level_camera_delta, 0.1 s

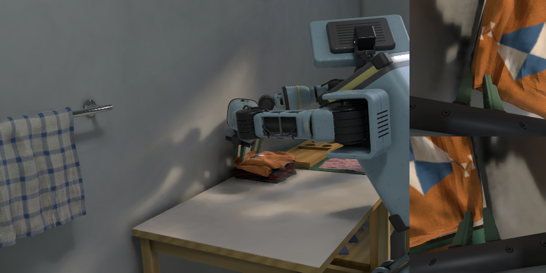R 189 441 1984, -26 96 4, -82 -24 52, 17. L 106 441 1854, -13 96 26, 82 25 -52, 18. Base. Camera 1280, -1 18 98, 100 7 0

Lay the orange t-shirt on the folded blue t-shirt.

R499498502502500504500 L498498502502500503504 B500500500
